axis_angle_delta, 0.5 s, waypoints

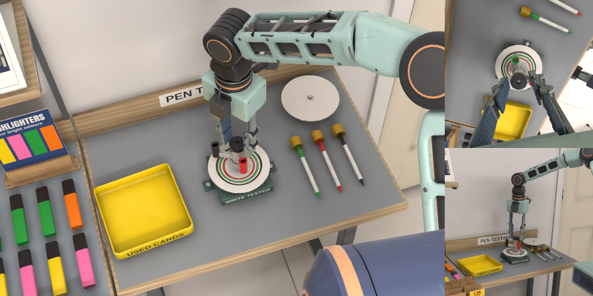R 543 169 133, 0 0 -100, -77 -64 0, 42. Base. Camera -150 302 1159, 55 -8 -83, -23 -97 -6

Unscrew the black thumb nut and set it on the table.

position: 0.0 0.0 0.1; rotation: 0.00 0.00 -1.00 63.2
base: 0.1 -0.1 0.0
